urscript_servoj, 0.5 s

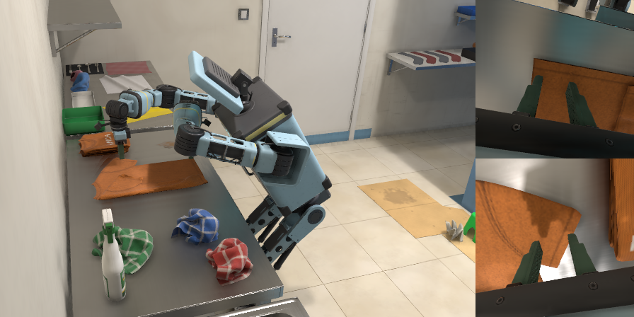R joints 128 32 -89 77 94 -96 45, 604 -212 941, 0 -1 -100, 1 -100 1, 38. L joints 134 -10 -88 98 -77 88 -72, 319 -137 944, 1 1 -100, 0 100 1, 34. Torso joints 349. Base. Camera 715 1669 1887, -29 -84 -46, -95 31 3
servoj([2.2294, 0.5661, -1.5493, 1.3514, 1.6435, -1.6836, 0.7791]) # right
rq_move(168) # right
servoj([2.3474, -0.1814, -1.5326, 1.7119, -1.3504, 1.5422, -1.2508]) # left
rq_move(176) # left
set_torso([0.349])
set_base([0.000, 0.000, 0.0000])

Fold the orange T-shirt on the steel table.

servoj([2.2175, 0.5601, -1.5508, 1.3478, 1.6335, -1.6714, 0.7804]) # right
servoj([2.3380, -0.1947, -1.5427, 1.7019, -1.3644, 1.5305, -1.2500]) # left
set_base([0.000, 0.000, -0.0002])
